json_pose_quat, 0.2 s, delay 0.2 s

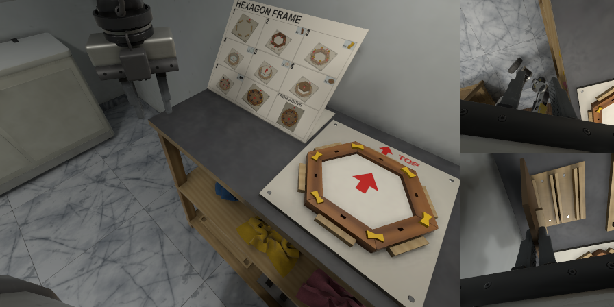R 439 -614 197, 0 1 -100, -86 50 0, 6. L 390 230 212, 0 0 -100, 50 -87 0, 38. Base. Camera 116 19 443, 65 16 -75, 25 -97 0
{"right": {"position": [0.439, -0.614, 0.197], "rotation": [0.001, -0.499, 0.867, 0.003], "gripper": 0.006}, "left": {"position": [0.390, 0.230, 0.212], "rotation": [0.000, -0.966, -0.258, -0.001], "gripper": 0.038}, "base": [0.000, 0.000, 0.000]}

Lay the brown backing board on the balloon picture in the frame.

{"right": {"position": [0.439, -0.596, 0.214], "rotation": [-0.011, -0.499, 0.866, 0.015], "gripper": 0.000}, "left": {"position": [0.390, 0.230, 0.211]}}
